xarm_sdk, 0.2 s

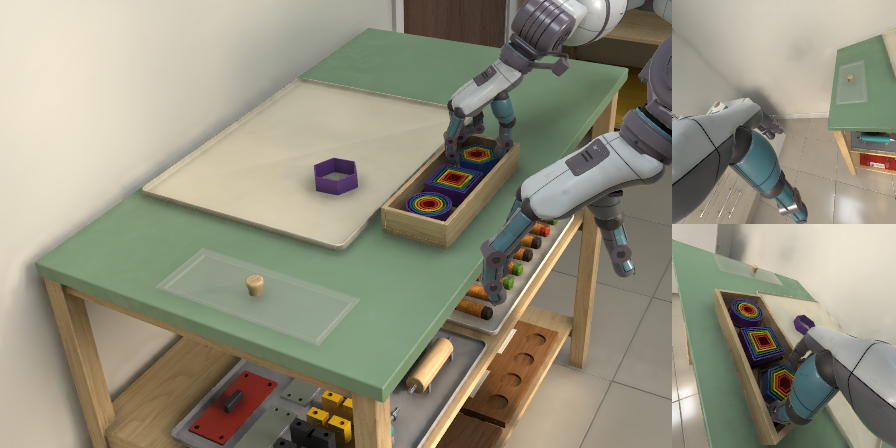R 611 -195 43, 0 1 -100, 94 35 0, 40, tips 22 18 153, 21 100 155, 9 56 78. L 468 442 256, 0 0 -100, -94 -35 0, 119, tips 22 14 152, 30 -130 154, 6 -130 154. Base. Camera 492 1254 843, 22 -81 -54, -97 -22 -6
right.set_servo_cartesian([610.5, -195.5, 43.3, 180.0, -0.7, 110.5])
right.set_gripper_position(284)
right.move_thumb(21.9, 17.5, 153.1)
right.move_index(21.5, 99.7, 154.5)
right.move_middle(9.0, 55.7, 78.1)
left.set_servo_cartesian([468.4, 442.3, 256.3, -180.0, -0.1, -69.6])
left.set_gripper_position(850)
left.move_thumb(21.5, 13.7, 151.9)
left.move_index(29.9, -129.7, 153.6)
left.move_middle(5.8, -130.2, 154.5)
base.move(0.0, 0.0, 0.0)

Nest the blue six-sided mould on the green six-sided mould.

right.set_servo_cartesian([610.5, -195.4, 42.8, 180.0, -0.7, 110.1])
right.set_gripper_position(177)
right.move_thumb(23.4, 27.8, 152.1)
right.move_index(22.5, 89.7, 153.9)
left.set_servo_cartesian([468.5, 442.3, 256.5, -180.0, -0.1, -69.6])
base.move(0.1, 0.0, 0.0)
